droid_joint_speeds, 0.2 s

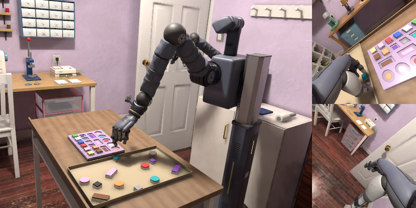R joints 84 44 -55 111 -117 102 -124, 541 -184 313, 0 0 -100, 100 0 0, 96, tips 15 -12 123, 21 106 124, 4 106 125, -13 107 122, -28 104 102. L joints 4 129 -76 121 25 -31 150, 181 656 73, 1 1 -100, -14 -99 -1, 16, tips 15 -25 124, 15 -69 125, 6 -44 72, -10 -40 64, -22 -40 59. Torso joints 664. Camera -648 1389 616, 63 -72 -30, -74 -67 8

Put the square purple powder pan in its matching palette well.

[0.00, 0.00, 0.00, 0.00, 0.00, 0.00, 0.00, 0.00, 0.000, 0.000, 0.000, 0.000, 0.000, 0.000, 0.000, 0.000, 0.000, 0.000, 0.000, 0.000, 0.000, 0.000, 0.000, 0.89, 0.16, -0.94, 0.47, -0.49, -0.27, 0.00, 0.83, 0.000, 0.000, 0.000, 0.000, 0.000, 0.000, 0.000, 0.000, 0.006, 0.000, 0.000, 0.005, 0.004, 0.005, 0.003, 0.000]
